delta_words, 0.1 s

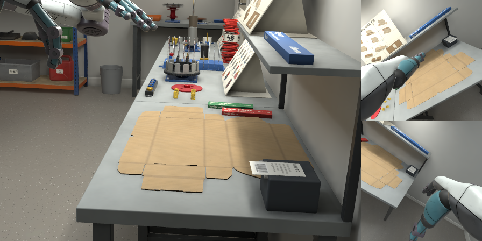R -293 151 866, 0 100 0, 100 0 -5, 119, tips 21 -14 152, 30 130 154, 6 130 155. L -203 168 1386, 0 100 0, -100 0 5, 35, tips 79 -125 92, 37 -171 127, 7 -189 126. Base. Camera 1221, 1 29 96, 100 -4 0

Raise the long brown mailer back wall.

R right 0t519512502i501505498m500504500 L right 0 close 1t493498501i501494493m500499499 B500500500
